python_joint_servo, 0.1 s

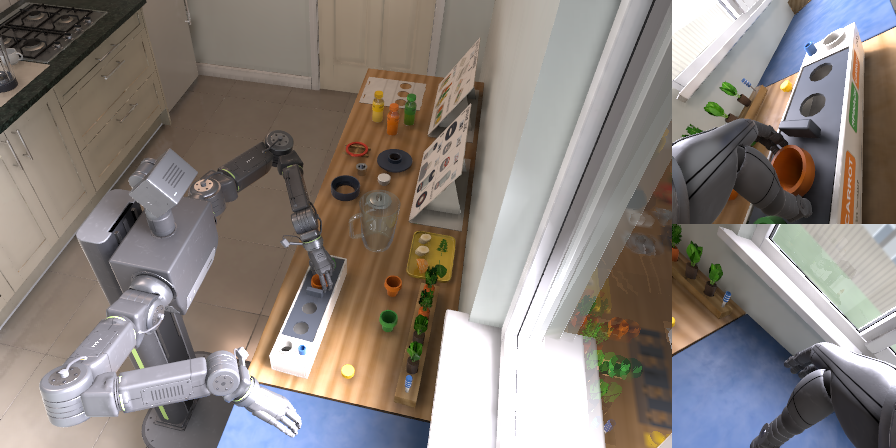R joints -1 112 9 118 -88 55 -144, 468 -362 1111, 0 0 -100, 100 0 0, 81, tips 13 -10 103, 18 89 104, 3 90 105, -11 90 102, -24 88 86. L joints 93 70 -108 132 63 -44 26, 422 176 934, 3 2 -100, -71 71 0, 62, tips 13 -2 104, 20 -78 105, 5 -76 105, -8 -35 50, -18 -34 45. Torso joints 717. Base. Camera 738 -881 2306, -17 68 -71, 97 24 0
right.servo_j([-0.025, 1.961, 0.161, 2.055, -1.530, 0.954, -2.505])
right.gripper.move(0.081)
right.move_thumb(0.013, -0.010, 0.103)
right.move_index(0.018, 0.089, 0.104)
right.move_middle(0.003, 0.090, 0.105)
right.move_ring(-0.011, 0.090, 0.102)
right.move_little(-0.024, 0.088, 0.086)
left.servo_j([1.619, 1.227, -1.878, 2.305, 1.102, -0.767, 0.450])
left.gripper.move(0.062)
left.move_thumb(0.013, -0.002, 0.104)
left.move_index(0.020, -0.078, 0.105)
left.move_middle(0.005, -0.076, 0.105)
left.move_ring(-0.008, -0.035, 0.050)
left.move_little(-0.018, -0.034, 0.045)
torso.move(0.717)
base.move(0.000, 0.000, 0.000)

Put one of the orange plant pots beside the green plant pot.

right.servo_j([-0.025, 1.961, 0.162, 2.055, -1.530, 0.954, -2.506])
left.servo_j([1.629, 1.227, -1.872, 2.308, 1.118, -0.777, 0.446])
left.gripper.move(0.068)
left.move_thumb(0.013, 0.002, 0.104)
left.move_index(0.019, -0.078, 0.105)
left.move_middle(0.005, -0.080, 0.105)
left.move_ring(-0.008, -0.034, 0.055)
left.move_little(-0.017, -0.033, 0.048)
